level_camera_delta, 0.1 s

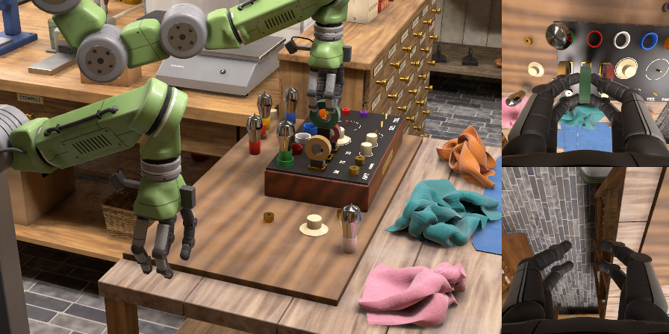R -136 669 1074, 0 100 0, 38 0 93, 40, tips 18 -28 146, 18 28 146, -18 28 146, -18 -28 146. L 156 609 1589, 0 100 0, 34 0 94, 8, tips 18 12 145, 18 -13 146, -18 -13 145, -18 12 145. Base. Camera 821, 0 43 90, 100 0 0

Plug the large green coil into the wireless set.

R500500500500500500501t500500500i500500500m500500500r500500500 L501529504500500499492t500464475i500550457m500549459r500452460
